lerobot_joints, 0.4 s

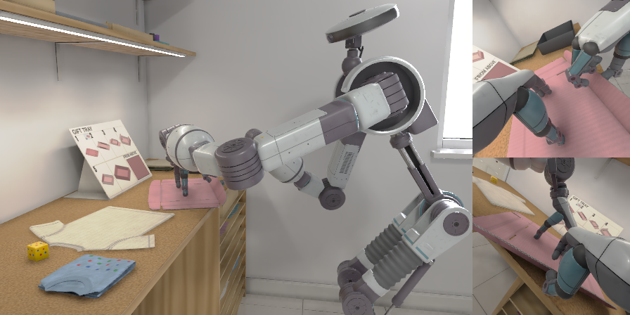R joints 39 18 -15 129 17 -75 8, 660 -101 29, 29 11 -95, 89 33 31, 16, tips 24 32 133, 26 83 135, 8 54 93. L joints 95 29 -70 86 84 -60 -18, 772 -47 23, -9 -6 -99, -36 93 -2, 105, tips 21 3 154, 29 -120 155, 4 -124 153. Torso joints 392. Base. Camera 310 1510 428, 16 -97 -17, -99 -16 0
{"right_j1.pos": 38.8, "right_j2.pos": 17.7, "right_j3.pos": -14.9, "right_j4.pos": 129.1, "right_j5.pos": 17.1, "right_j6.pos": -75.3, "right_j7.pos": 7.8, "right_grip.pos": 14, "right_thumb_x.pos": 24.3, "right_thumb_y.pos": 32.0, "right_thumb_z.pos": 133.0, "right_index_x.pos": 25.7, "right_index_y.pos": 83.5, "right_index_z.pos": 135.2, "right_middle_x.pos": 8.3, "right_middle_y.pos": 54.2, "right_middle_z.pos": 92.8, "left_j1.pos": 94.9, "left_j2.pos": 28.8, "left_j3.pos": -70.4, "left_j4.pos": 86.4, "left_j5.pos": 84.1, "left_j6.pos": -59.8, "left_j7.pos": -17.8, "left_grip.pos": 88, "left_thumb_x.pos": 20.7, "left_thumb_y.pos": 2.9, "left_thumb_z.pos": 154.0, "left_index_x.pos": 29.5, "left_index_y.pos": -120.1, "left_index_z.pos": 155.3, "left_middle_x.pos": 4.1, "left_middle_y.pos": -124.4, "left_middle_z.pos": 153.3, "t1.pos": 391.9, "forward.pos": 0.0, "left.pos": 0.0, "turn_left.pos": 0.0}

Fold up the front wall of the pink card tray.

{"right_j1.pos": 42.2, "right_j2.pos": 16.7, "right_j3.pos": -15.7, "right_j4.pos": 126.5, "right_j5.pos": 17.6, "right_j6.pos": -77.8, "right_j7.pos": 7.9, "right_grip.pos": 13, "right_thumb_x.pos": 24.2, "right_thumb_y.pos": 32.1, "right_thumb_z.pos": 132.9, "right_index_x.pos": 25.7, "right_index_y.pos": 82.9, "right_index_z.pos": 135.3, "right_middle_x.pos": 8.3, "right_middle_y.pos": 53.9, "right_middle_z.pos": 92.0, "left_j1.pos": 94.7, "left_j2.pos": 28.3, "left_j3.pos": -70.8, "left_j4.pos": 85.5, "left_j5.pos": 84.6, "left_j6.pos": -60.6, "left_j7.pos": -18.2, "left_grip.pos": 90, "left_thumb_x.pos": 21.0, "left_thumb_y.pos": 5.4, "left_thumb_z.pos": 153.4, "left_index_x.pos": 29.5, "left_index_y.pos": -122.1, "left_index_z.pos": 155.3, "left_middle_x.pos": 5.3, "left_middle_y.pos": -122.5, "left_middle_z.pos": 154.3, "t1.pos": 391.6, "forward.pos": 0.0, "left.pos": 0.0, "turn_left.pos": 0.0}
